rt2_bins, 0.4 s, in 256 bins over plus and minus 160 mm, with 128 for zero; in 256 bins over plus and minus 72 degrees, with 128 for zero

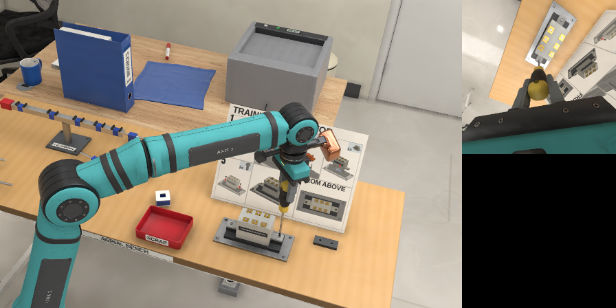R 560 -502 213, 1 -1 -100, 66 75 0, 31. Camera -531 -771 1230, 72 29 -63, 41 -91 6

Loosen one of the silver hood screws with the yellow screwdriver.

0 128 129 128 128 128 213 205
